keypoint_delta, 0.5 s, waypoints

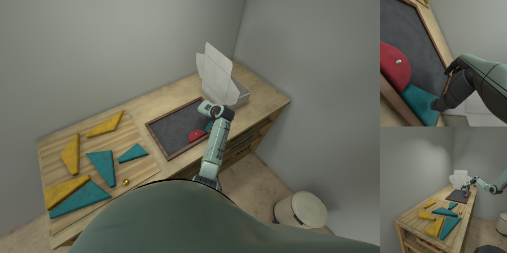R 102 777 629, 22 90 38, -73 -11 68, 62, tips 21 0 149, 19 110 150, 8 52 89, -13 48 80. Base. Camera 856, 0 82 58, 100 0 0

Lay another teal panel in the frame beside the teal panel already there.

R337491386511492498524498499t499501500i500500500m500500500r500500500 B500500500
